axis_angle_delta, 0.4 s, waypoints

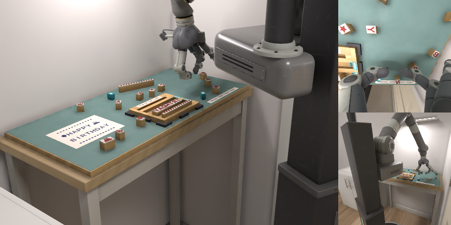R 559 6 936, -2 -15 -99, 53 -84 12, 27, tips 0 -26 157, 30 124 158, 0 24 160, -30 124 157. Base. Camera -675 661 1387, 84 -38 -39, -42 -91 -1

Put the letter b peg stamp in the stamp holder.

position: 5.3 -5.0 0.0; rotation: 0.04 -0.07 1.00 40.3; gripper: 2.7; thumb: 0.0 0.0 0.0; index: 0.0 0.0 -0.1; middle: 0.0 0.0 0.0; ring: 0.0 -0.1 0.0
base: 0.0 0.0 0.0
